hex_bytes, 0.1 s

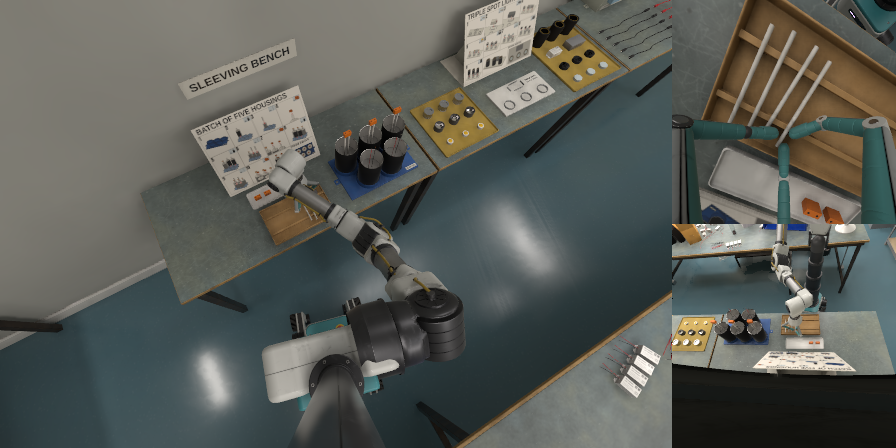R -148 1166 547, 0 100 0, -88 0 -47, 16, tips 0 -15 167, 12 7 167, -13 7 167. Base. Camera 1158, 0 93 36, 100 0 0

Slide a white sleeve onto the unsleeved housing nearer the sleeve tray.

800800800800800800F3380081A8007E67F38008197F3800800800800
